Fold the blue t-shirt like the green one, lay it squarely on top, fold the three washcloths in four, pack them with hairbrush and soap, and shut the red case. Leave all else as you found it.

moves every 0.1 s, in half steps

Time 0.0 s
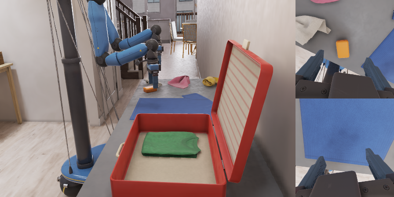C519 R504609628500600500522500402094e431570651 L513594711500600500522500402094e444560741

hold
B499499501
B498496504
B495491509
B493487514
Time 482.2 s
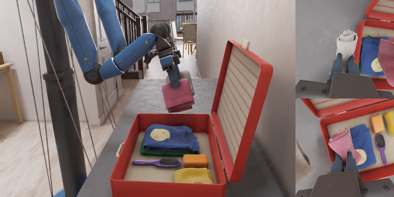C519 R527579515528595487479493402012e441562527 L533580555529595489480494402014e463559613

B502439491
B503440491
B503443491
B503445491
B502447492
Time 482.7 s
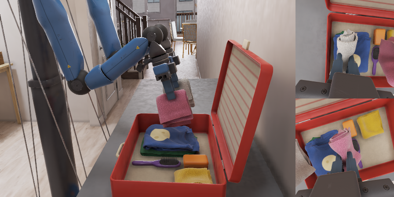C519 R519579479528595487476493403012e434562494 L527580518528595488477495403014e459559579

B502451493
B502456493
B502460493
B502465494
B502470496
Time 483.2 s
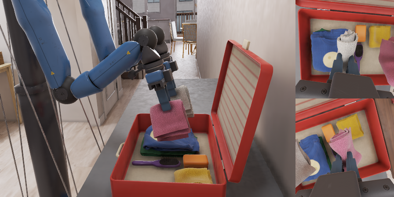C519 R513579453527595486473494404012e428562469 L522580493528595487474495404014e456559553

B501476497
B501482497
B501488498
hold
hold
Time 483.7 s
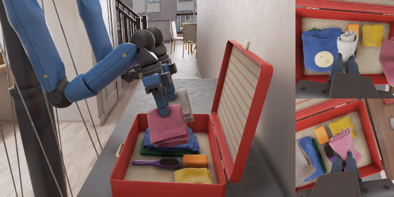C519 R512579445527595486473494404012e426562460 L521580485528595487474495404014e454559544

hold
hold
hold
hold
hold
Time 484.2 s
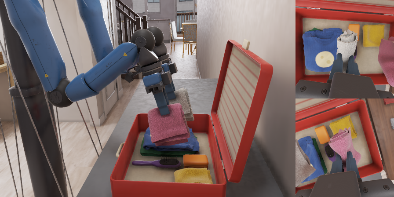C519 R512579446527595486473493404012e426562460 L521580485528595487474494404014e454559544

hold
hold
hold
R484502489500500503500 L500500507
R467508472498498507500 L498500511
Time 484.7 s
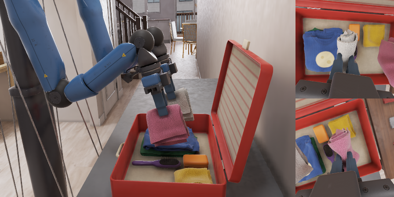C519 R509580444526596485473492404012e426563460 L521580486528595487474494404014e454560545

R452516456497496510500 L496498518500498500500
R445522449497494512500 L497498522498498501500
R444530452496492515500 L497500527
R451534457495492516500 L497500530501500502500
R463538463493494515500 L498500531500498503500
